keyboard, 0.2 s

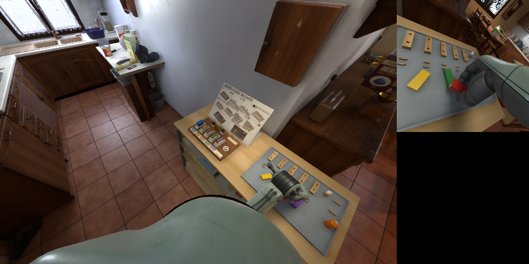R 436 716 200, 0 100 -1, 100 0 9, 21, tips 20 34 148, 30 75 150, 8 74 150, -14 52 67. Base. Camera 1614, 0 76 65, 100 0 0

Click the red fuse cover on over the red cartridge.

> a22 r2 w28 q8 x15
